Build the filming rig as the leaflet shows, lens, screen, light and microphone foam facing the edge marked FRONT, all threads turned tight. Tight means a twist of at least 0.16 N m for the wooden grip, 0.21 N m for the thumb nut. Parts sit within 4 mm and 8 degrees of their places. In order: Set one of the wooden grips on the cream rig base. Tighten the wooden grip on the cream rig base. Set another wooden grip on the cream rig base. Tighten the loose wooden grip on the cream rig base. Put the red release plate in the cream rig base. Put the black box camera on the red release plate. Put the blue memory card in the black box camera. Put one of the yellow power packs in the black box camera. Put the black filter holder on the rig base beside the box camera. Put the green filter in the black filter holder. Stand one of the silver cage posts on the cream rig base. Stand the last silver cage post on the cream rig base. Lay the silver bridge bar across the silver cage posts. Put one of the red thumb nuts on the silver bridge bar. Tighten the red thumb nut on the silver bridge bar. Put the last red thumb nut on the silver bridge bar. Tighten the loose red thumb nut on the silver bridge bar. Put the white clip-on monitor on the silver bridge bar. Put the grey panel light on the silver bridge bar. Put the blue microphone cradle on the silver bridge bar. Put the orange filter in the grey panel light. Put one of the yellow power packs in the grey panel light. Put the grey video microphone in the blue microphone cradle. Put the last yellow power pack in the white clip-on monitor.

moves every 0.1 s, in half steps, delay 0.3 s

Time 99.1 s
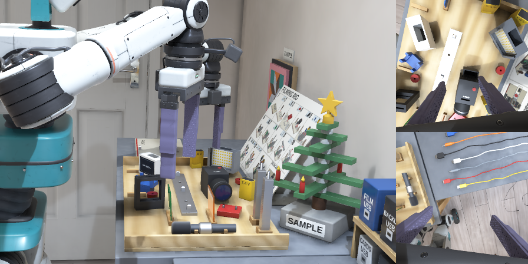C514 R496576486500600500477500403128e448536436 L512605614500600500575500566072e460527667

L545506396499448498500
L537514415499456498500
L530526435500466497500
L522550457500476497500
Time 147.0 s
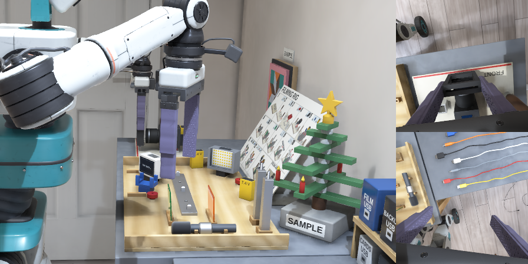C514 R496576486500600500477500403128e448536436 L456613715500600500487500599074e382548702

L500506500
L500508500
L500510500
L500512500
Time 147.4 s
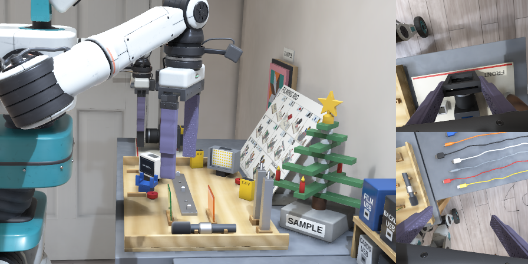C514 R496576486500600500477500403128e448536436 L456615715500600500488500599074e382548702

L500510500
L500510500
L500510500
L500510500
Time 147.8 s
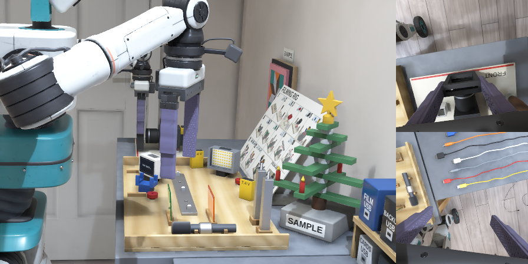C514 R496576486500600500477500403128e448536436 L456617715500600500488500599074e382548702

L500508500
hold
hold
L500504500500500500514
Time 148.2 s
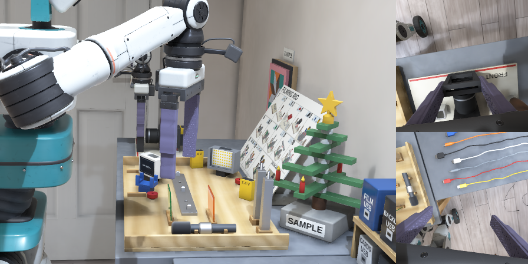C514 R496576486500600500477500403128e448536436 L456619715500600500488500599074e382548703

hold
hold
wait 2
L500498500
hold
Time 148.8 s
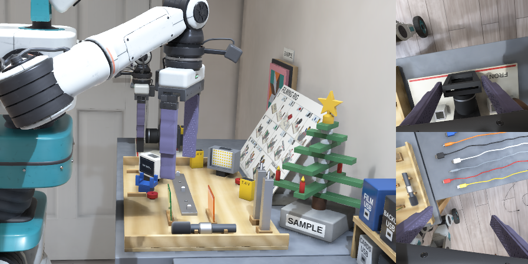C514 R496576486500600500477500403128e448536436 L456620715500600500488500599088e382548703

hold
hold
L500474500
L502448499
L504438489500504500500
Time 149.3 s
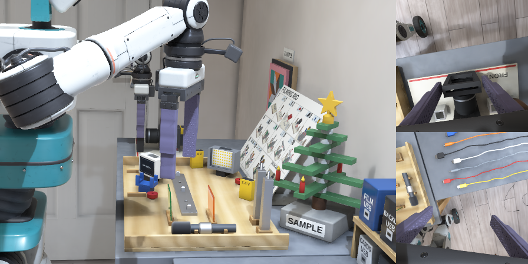C514 R496576486500600500477500403128e448536436 L456620715500600500488500599088e382548702

L509442473500508500460
L520454441500516500460
L532468411500526503460
L537482392500532503500
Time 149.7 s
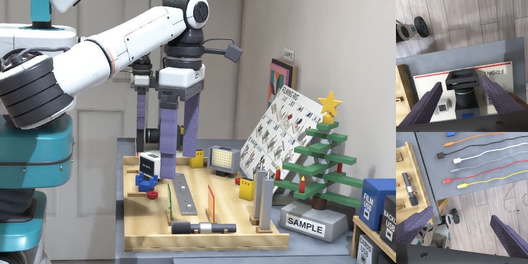C514 R496576486500600500477500403128e448536436 L456609714500600500490500599088e382548703

L538492383498534501460
L538496381497536500467
L537498379497536500500e567462498
L536498377499536498500e572456494
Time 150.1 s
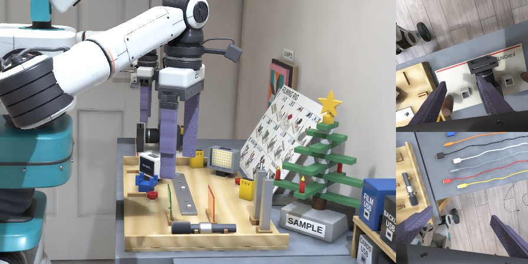C514 R496576486500600500477500403128e448536436 L463603694499600501510499600049e391543704

L534498379499536498500
L531502378497536500500
L534502379497536500500
L533502377497534500500e603464459
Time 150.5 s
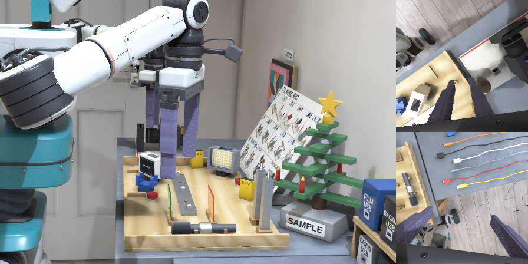C514 R496576486500600500477500403128e448536436 L471602667500600501537499593025e408534702

L530502377497534500500e602462448
L527504376497536500500
L529504375497536500500
L528502374497536500500
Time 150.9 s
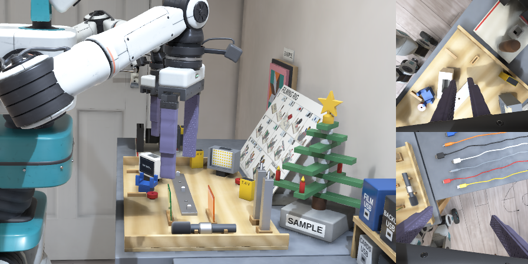C514 R496576486500600500477500403128e448536436 L478602640499600501560500580025e431526693

L526502375499536498500
L524502376498536497500e578492408
L523502375496536498500e568494403
L520502374497536500500
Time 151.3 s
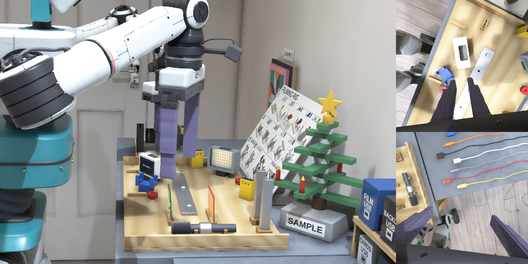C514 R496576486500600500477500403128e448536436 L483603617499600501578500563025e447524681

L519504375499536498500
L519506378499534498500
L516510388497532500500
L513516416496524498500
